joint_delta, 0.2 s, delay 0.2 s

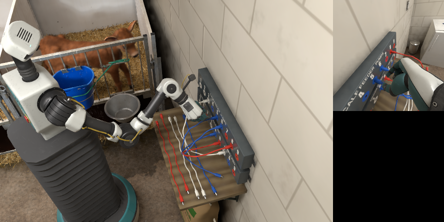R joints 35 18 92 -23 -99 108, 555 -466 260, 64 -11 -76, -31 -94 -13, 11, tips 15 28 124, 15 65 125, 6 43 74, -10 40 66, -21 40 59. Torso joints 427. Base. Camera -161 -1123 1350, 40 54 -74, 76 -64 -5

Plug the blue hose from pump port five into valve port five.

R473575579603475327499t500500500i500500500m500500500r500500500l500500500 B500500500
